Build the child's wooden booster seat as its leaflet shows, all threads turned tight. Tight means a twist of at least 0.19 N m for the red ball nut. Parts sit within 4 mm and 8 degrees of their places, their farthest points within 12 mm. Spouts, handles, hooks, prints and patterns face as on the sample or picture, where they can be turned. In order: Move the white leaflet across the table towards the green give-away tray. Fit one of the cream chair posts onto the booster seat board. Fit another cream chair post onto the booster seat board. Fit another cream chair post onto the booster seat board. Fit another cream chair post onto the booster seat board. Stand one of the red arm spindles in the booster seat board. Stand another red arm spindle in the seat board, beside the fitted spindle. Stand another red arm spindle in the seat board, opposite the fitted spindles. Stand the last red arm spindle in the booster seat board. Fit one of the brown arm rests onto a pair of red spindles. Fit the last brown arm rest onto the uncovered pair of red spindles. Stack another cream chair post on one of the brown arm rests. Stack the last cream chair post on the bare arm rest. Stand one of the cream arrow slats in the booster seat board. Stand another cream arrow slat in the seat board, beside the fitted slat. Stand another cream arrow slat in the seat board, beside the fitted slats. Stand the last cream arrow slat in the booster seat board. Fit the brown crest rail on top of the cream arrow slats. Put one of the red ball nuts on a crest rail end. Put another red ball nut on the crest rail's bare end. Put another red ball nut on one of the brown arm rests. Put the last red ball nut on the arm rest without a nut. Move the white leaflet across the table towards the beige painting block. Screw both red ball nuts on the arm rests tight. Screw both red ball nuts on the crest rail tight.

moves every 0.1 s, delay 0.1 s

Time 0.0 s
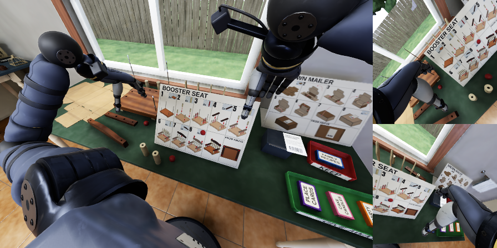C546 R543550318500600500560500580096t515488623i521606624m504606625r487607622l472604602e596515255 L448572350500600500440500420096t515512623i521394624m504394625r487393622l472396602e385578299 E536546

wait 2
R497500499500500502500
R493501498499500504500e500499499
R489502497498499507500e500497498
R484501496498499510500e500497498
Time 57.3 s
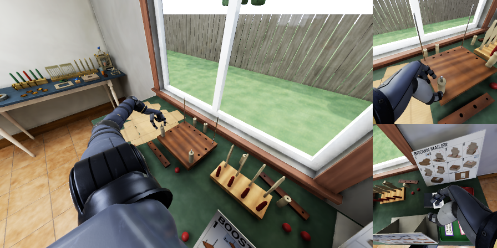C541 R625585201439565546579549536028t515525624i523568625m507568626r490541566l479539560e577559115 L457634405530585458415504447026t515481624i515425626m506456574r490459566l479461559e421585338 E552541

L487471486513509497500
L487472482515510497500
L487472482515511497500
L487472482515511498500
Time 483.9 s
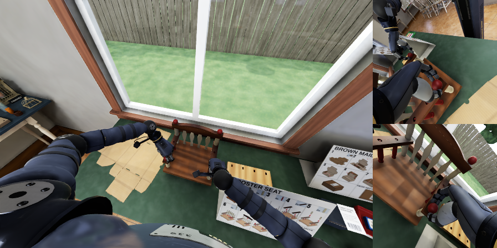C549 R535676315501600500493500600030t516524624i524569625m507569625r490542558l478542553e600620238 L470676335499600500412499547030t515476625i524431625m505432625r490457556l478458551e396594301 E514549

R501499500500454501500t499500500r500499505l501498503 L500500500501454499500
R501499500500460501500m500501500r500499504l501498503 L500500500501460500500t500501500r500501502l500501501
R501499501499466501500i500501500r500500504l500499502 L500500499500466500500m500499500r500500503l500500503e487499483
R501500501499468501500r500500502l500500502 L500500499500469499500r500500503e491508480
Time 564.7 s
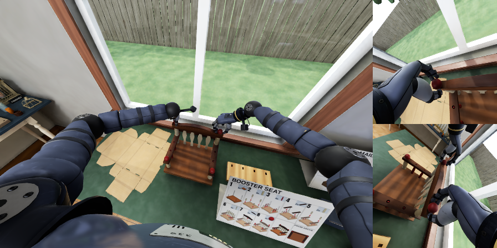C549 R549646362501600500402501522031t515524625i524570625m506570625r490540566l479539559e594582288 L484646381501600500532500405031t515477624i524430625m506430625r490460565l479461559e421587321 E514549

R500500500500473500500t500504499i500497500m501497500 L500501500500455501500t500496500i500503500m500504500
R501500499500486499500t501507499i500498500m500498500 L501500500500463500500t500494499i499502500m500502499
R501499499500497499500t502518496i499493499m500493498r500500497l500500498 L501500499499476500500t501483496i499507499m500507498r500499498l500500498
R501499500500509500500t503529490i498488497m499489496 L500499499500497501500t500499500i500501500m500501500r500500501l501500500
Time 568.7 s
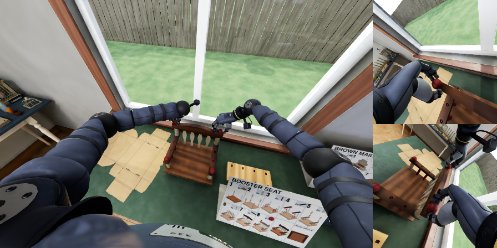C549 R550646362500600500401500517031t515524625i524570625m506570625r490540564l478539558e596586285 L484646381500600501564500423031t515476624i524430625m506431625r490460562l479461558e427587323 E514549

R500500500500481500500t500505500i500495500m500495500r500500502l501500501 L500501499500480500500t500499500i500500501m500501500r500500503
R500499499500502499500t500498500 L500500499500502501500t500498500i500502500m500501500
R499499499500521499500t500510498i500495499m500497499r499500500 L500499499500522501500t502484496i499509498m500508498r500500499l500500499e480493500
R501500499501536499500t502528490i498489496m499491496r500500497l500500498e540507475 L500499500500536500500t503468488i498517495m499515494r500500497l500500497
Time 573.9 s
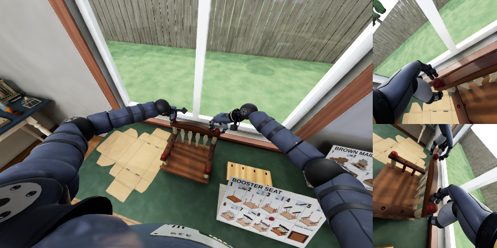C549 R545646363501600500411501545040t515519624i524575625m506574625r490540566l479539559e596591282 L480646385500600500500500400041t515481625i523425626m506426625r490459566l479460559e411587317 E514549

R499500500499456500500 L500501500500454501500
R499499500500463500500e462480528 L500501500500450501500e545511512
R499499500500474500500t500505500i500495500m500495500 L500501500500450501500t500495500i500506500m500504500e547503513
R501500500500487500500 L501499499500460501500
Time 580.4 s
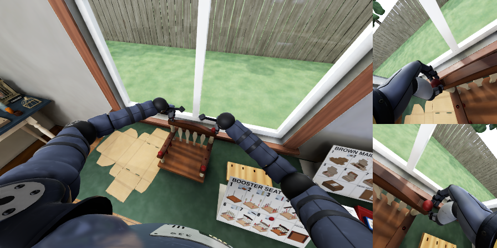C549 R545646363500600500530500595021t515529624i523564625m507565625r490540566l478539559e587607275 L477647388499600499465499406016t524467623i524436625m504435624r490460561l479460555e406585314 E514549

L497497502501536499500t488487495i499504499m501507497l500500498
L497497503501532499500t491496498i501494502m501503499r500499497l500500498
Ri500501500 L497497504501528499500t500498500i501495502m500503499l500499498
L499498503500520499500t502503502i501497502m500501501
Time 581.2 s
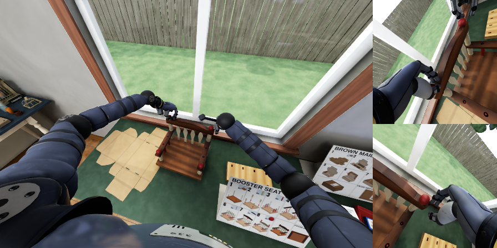C549 R545646363500600500530500595021t515529624i524565625m507565625r490540566l478539559e586607275 L477646388500600500415500447011t517464623i523439625m506437625r490458557l478459552e407583316 E514549

Lt498516501i501491501m500492501r500500504
Lt499514500i501486500m500489500r500500502
Lt500508500i501485500r500500502l500500502
Lt501502500i500487500
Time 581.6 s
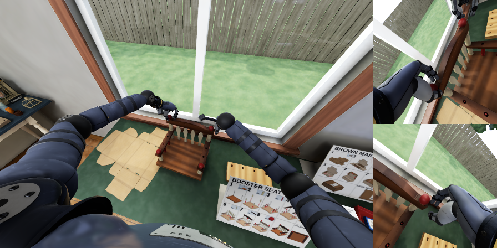C549 R545646363500600500530500595021t515529624i524565625m507565625r490540566l478539559e587607275 L477646388500600501415501447033t514479625i523433625m506430626r490459564l478460557e407583316 E514549

Li500490500
Li500492500r500500501
L500501501i501494500
L497502503i501496501l501501501
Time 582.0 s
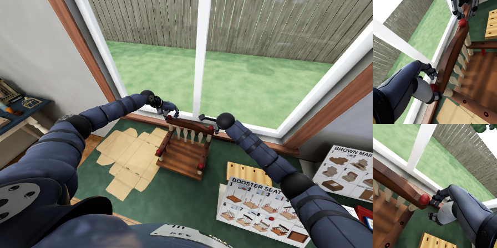C549 R545646363500600500530500595021t515529624i524565625m507565625r490540566l478539559e587607275 L477646388500600501415501447043t515481625i523423625m506425625r490460566l478460559e407583316 E514549

L495502505i501498501
L494501505i500504501
L494499505i500506500
L494499505i500506500
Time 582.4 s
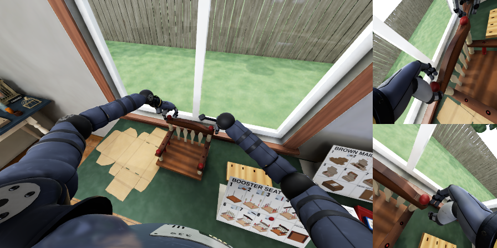C549 R545646363500600500530500595021t515529624i524565625m507565625r490540566l478539559e586607275 L475646390500600500415500447044t515481625i524420626m506425625r490460566l479461560e407583316 E514549

L497499503500494500500
L499500501500485500500
L499500500500476501500
L500500499500470501500e495508493
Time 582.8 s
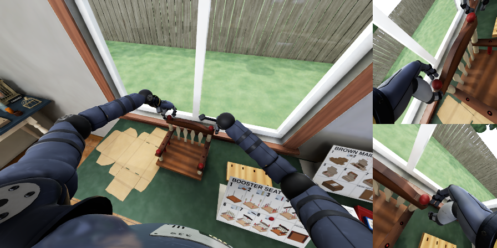C549 R545646363500600500530500595021t515529624i524565625m507565625r490540566l478539559e586607275 L473646392500600500421500438041t515481625i524426626m506425625r490460566l479461560e406582316 E514549

L501500499500467500500e501522490
L501500499500462499500e510532489
L500499501500454500500e520531493
L500500501500448500500
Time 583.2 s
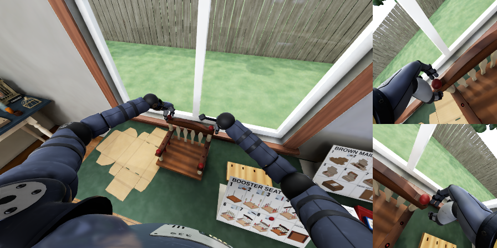C549 R545646363500600500530500595021t515529624i524565625m507565625r490540566l478539559e587607275 L473646391500600500469500405041t515481625i524426626m506425625r490460566l479461560e409593312 E514549

L500500501500446500500
L501500500500446501500
L501501500500446501500
L501501500500452501500t500495500i500506500m500505500e548502513
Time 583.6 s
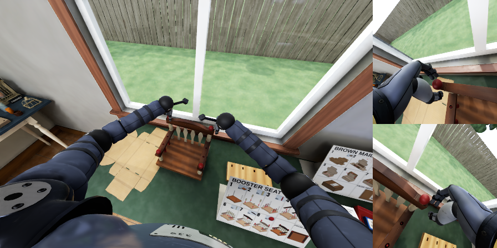C549 R545646363500600500530500595021t515529624i524565625m507565625r490540566l478539559e586607275 L473646392501600500539500408041t515481625i524426626m506425625r490460566l479461560e422599314 E514549

L501500499499463501500
L500499499499481501500t500495500i500506500m500505500
L500500499500504501500t500495500i500505500m500505500
L499500500500525500500t500495500m500505500
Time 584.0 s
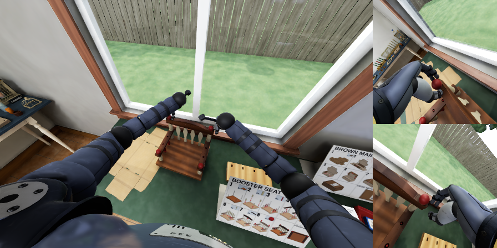C549 R545646363500600500530500595021t515529624i524565625m507565625r490540566l478539559e586607275 L473646391500600500581500441031t515477625i524431626m506430625r490460566l479461560e437599317 E514549

L498500500499542500500t500496499m500502500
L499500499500551500500t501485496i499507498m500506498r500500498l500499498e451493490
L499500499500553500500t501475491i498512496m499510495r500500497l501500497
L499499500500553500500t501476492
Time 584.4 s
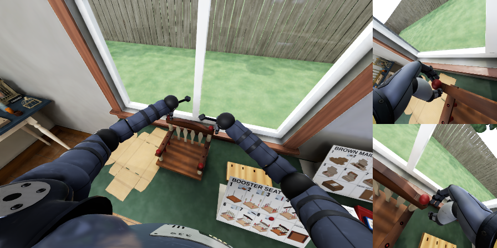C549 R545646363500600500530500595021t515529624i524565625m507565625r490540566l478539559e586607275 L473646392499600500538500407024t516473624i524435625m506434625r490460566l479461559e422599314 E514549

L500499500500553499500t498478493i498513496m500509497r500500497l501500497
L501498500500550499500t494479493i498514496r500500497e475478500
L499498500500544499500t492482494i498512497l500500498
L497498501500539499500t490486495i499507498m500508497r500500497l500500498
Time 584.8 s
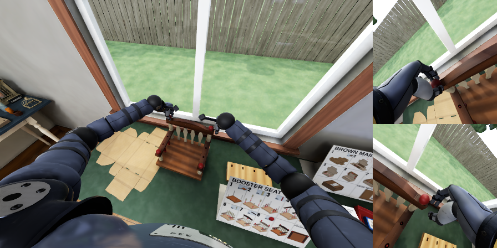C549 R545646363500600500530500595021t515529624i524565625m507565625r490540566l478539559e586607275 L473647391499600499454499411016t522468623i523440624m506435625r490460561l479461555e407590312 E514549

L497498502501535499500t491492497i500499500m500506498l500500498
L498497503501529499500t497497499m500504499r500499497l500499498
L499496503501521499500t499498500i501497501l500499498
L500497502500511499500t499501501i500498501
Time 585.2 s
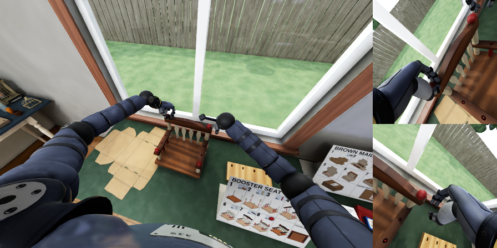C549 R545646363500600500530500595021t515529624i524565625m507565625r490540566l478539559e587607275 L473646391499600500418500442010t517464622i523442624m506437624r490459558l479460553e409588314 E514549

Lt498502501m500501500r499499499l500499500
Lt498502501i500499501r499499501l500500501
Lt498502501m500500501r500500502l500500503
Rt500492500i499508500m500508500 Lt498503501i500497501m500498501l500500502
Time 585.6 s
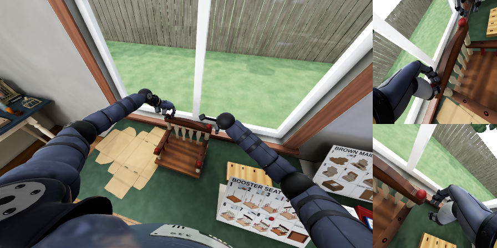C549 R545646363500600500530500595021t515529624i524565625m507565625r490540566l478539559e586607275 L473646391500600500415500447012t517466624i523440625m506438624r490458558l478459553e409588315 E514549

Rt500489500i499511500m500510500 Lt498508501i500492501m500494501r500500502l501501503
Lt497513500i500487500m500489500r500500502l501501504
Lt498513500i500488500m500489500r500503504l500500503
Lt499509500r500502504l500500503
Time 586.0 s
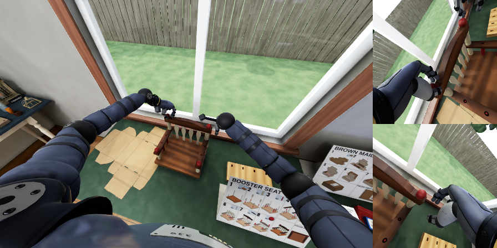C549 R545646363500600500530500595041t515519624i523575625m507574625r490540566l478539559e586607275 L473646392500600500415500447030t516475624i523431625m506430625r490459561l479460557e409588315 E514549

Li501495500
Li501496500
Li501496500r500499501
Lr500499501l500501501
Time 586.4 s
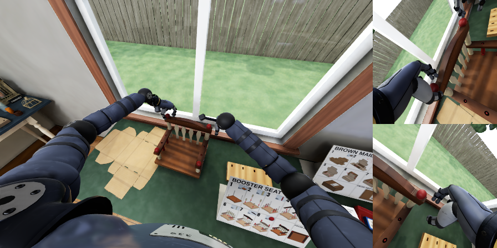C549 R545646363500600500530500595042t515518624i523576625m507575625r490540566l478539559e587607275 L473646392500600500415500447042t515482624i524426625m506425625r490461565l478460559e409588315 E514549

Lr500499501
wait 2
R500496500 L500498500i500497501
R500488500 L500493500
R500482501500498500500 L499487501i500499500
R498483502500493499500 L496483503i500502500
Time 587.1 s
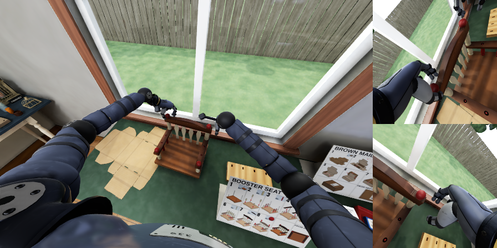C549 R545644363500600500530500595042t515518624i523576625m507575625r490540566l478539559e587606275 L473645391500600500415500447043t515482624i524422626m506425625r490460566l478461560e409588315 E514549

R496489503500489499500 L494485505
R494495504500486500500 L493491506i500502500
R494499504500485501500 L494497506
R495500504500485500500
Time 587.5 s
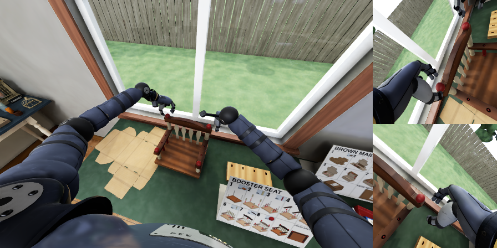C549 R543639365500600500512500599042t515518624i523576625m507575625r490540566l478539559e589603277 L470639394500600500415500447042t515482624i524424626m506425625r490460566l478461560e408585316 E514549

R495500505500485500500
R494500504500485500500
R494500504500485500500
R494500504500485500500
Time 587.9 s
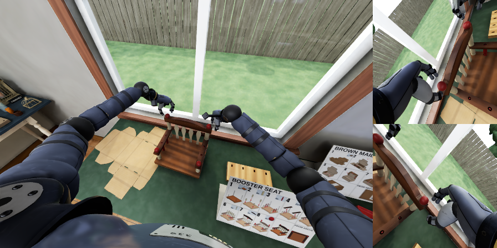C549 R540639367501600500489500599042t515518624i523576625m507575625r490540566l478539559e590601278 L470639394500600500415500447042t515482624i524425626m506425625r490460566l478461560e408585316 E514549

R494500504500485501500
R495500505500486501500
R495499505500486500500
R494499504500485500500
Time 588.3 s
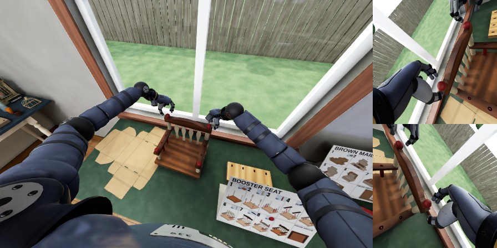C549 R538639369500600500470500595042t515518624i523576625m507575625r490540566l478539559e590599279 L470639394500600500415500447042t515482624i524425626m506425625r490460566l478461560e408585316 E514549

R494500504500485500500
R494500504500485500500
R495500503500487500500
R497500503500490500500
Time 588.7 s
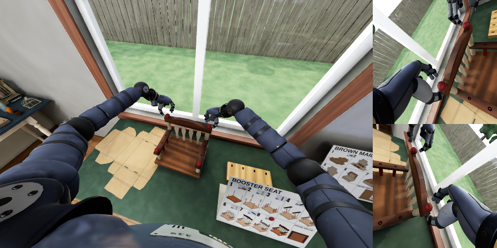C549 R535639371501600500447500585042t515518624i523576625m507575625r490540566l478539559e589596283 L470639394500600500415500447042t515482624i524425626m506425625r490460566l478461560e408585316 E514549

R498500502500494500500
hold
hold
hold
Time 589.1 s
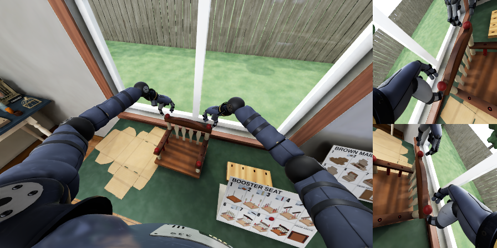C549 R534639371501600500440501580042t515518624i523576625m507575625r490540566l478539559e588595284 L470639394500600500415500447042t515482624i524425626m506425625r490460566l478461560e408585316 E514549

hold
hold
hold
R501499500
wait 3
R500505499500498500500t500502500i500499500 L500503500500502500500t500497500i500502500m500501500
R499510499500496501500t501509499i500496499m499496499r500501498l500500499 L500506500500504500500t501490499i499506499m500505499r500500499l501499498
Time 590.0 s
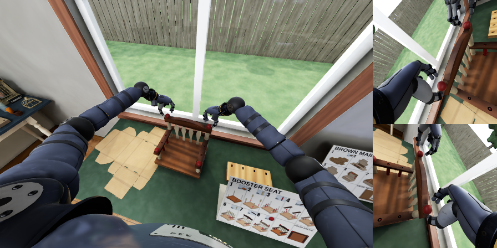C549 R535639372501600500441501580042t515518624i523576625m507575625r490540566l478539559e588595284 L470639394500600500415500447042t515482624i524425626m506425625r490460566l478461560e408585316 E514549

R499512500500494501500t500505500i500498500m499498500r500500499l501500500 L500509500500506500500t500496499i500503499m500502499r500500501l501500500
R499512500500494500500t501513498i500493499m500494499r500500498l501500499 L500509500500506500500t500501500i500499500m500501500r500500501
R500512500500495500500t499497501i500500501m500501501r500500501l500500501 L500509500500506500500i500498501r500500501
R500510499500496500500l500500501 L501509499500507500500
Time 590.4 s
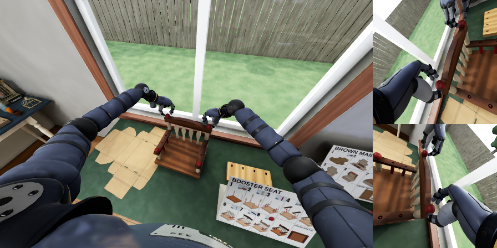C549 R534643371500600500434500576032t515525624i523572625m506572625r490540565l479539559e587597284 L470642394500600500411500454034t515477624i524428625m506427625r490460566l479461559e410587316 E514549

R499505500t499492501 L500508499500506500500
Rt500496500 L500507500500504500500
Rt500499500
L500501500500501500500
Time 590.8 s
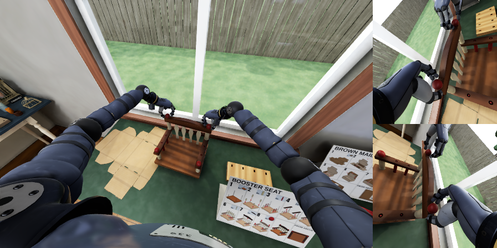C549 R534646371500600500432500573038t515520625i523573626m506573625r490540566l479539560e586597284 L470646394500600500407500462038t515479624i523427626m506427625r490460566l479461560e414588317 E514549

hold
Rt500506500i500494500m500495500 Lt500495500i500507499m500505500
hold
Rt500506500i500493500m500495500 Lt500495500i500506500m500505500
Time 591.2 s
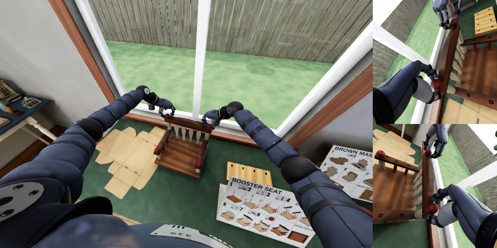C549 R534646371500600500432500573033t515523625i523570626m506571625r490540566l479539560e586597284 L470646394500600500407500463033t515477624i523430625m506429625r490460566l479461560e414588317 E514549

Rt500502500i500498500 Lt500496500i500503500m500504500
Rt501510497i500495498m500496498r500500499l500500499 Lt500494499m500503499
Rt502522493i499489496m500491496r500500497l500500497 Lt502478493i499510497m499510496r500500497l500500498
Rt503530489i498485495m500487495l501500497 Lt503467487i498515494m499514493
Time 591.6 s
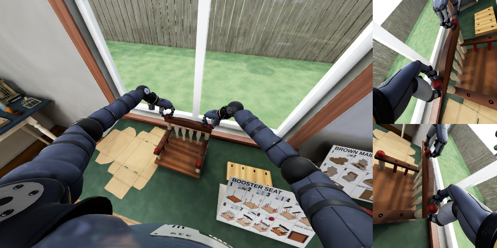C549 R534646371500600500432500573024t515527624i524565625m506566624r490540566l479539559e586597284 L470646394500600500407500463025t515474624i523434625m506434625r490460566l479461560e414588317 E514549

Rt503530488i498485495m500488495r500500497 Lt503471489i498514495m499512495r500500497l501500497
Rt504530488i498485495r500500497l501501497 Lt503471489i498515495m500513495r500500497l501499497
Rt503529489i498486495m499489496 Lr500500497
Rt503526490i498487495m499490496r500500497 Lt503473490i498514496m500512496r500500497l500500498
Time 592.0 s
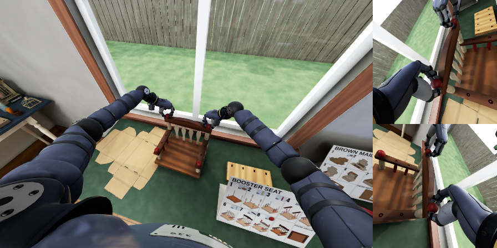C549 R534646371500600500432500573021t515529624i524564625m506565624r490540562l479540555e586597284 L470646394500600500407500463021t515471624i524436625m506436624r490460562l479461556e414588317 E514549

Rt502522492i498490497m499492497r500500497l500500498 Lt502477492i498511497m500509497r500500497l500500498
Rt502518495i498492498m500495498l500500498 Lt502482495i499508498m500507498l500500498
Rt502515496i499493499m500496499r500501497l500500498 Lt501486496i499506498m500505498r500499497l500499498
R500499500t502512497i499494498m500497499l500501498 L501499499t501491498i499504499m500503499l500499498
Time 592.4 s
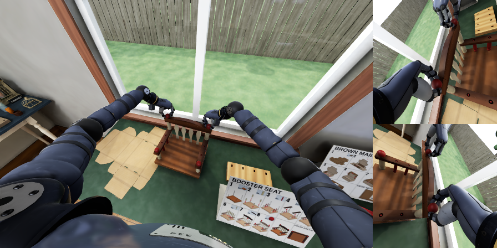C549 R534646371500600500432500573022t515528624i523565625m506565624r490540559l479540553e586597284 L470646394500600500407500463022t515472624i524436625m506435625r490460559l479460554e414588317 E514549

R503499498t502511497i499494498m500497499 L504499496t500493498i499502499m500502499
R507500495500499500500t501510497i499495498m500498499r500501499 L507499493500499500500t500494499m500501500r499499499l500499499e495497499
R510500492t501513496i499492498m500496498l500501499 L510499490t501491497i500503499m500502499
R512499491t502520494i498488497m500492497r499502499l500501500 L511499488t503486496i500505499m500505498r499498499
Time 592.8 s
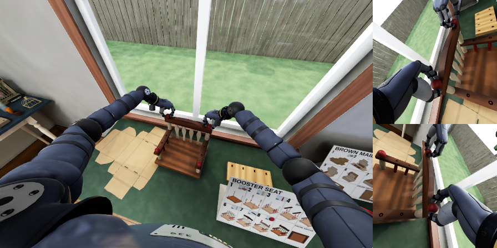C550 R535646370500600500431500573023t515528624i524566625m506566624r490541557l478541551e587597282 L471647393500600500408500462023t514473624i523436625m506435625r490459557l479459552e413588316 E514549

R513499491500499500500t502525491i498485495m500488495 L512499487500499500500t504482495i499507498m500508497
R512499492t503527490i498484495 L512499488t504478493i499510497m500511496
R510499492i498483494m500487495 L510499489t504477493
R510499492500499500500t502526491i497484495m500488496 L510498489m500511496l500499499
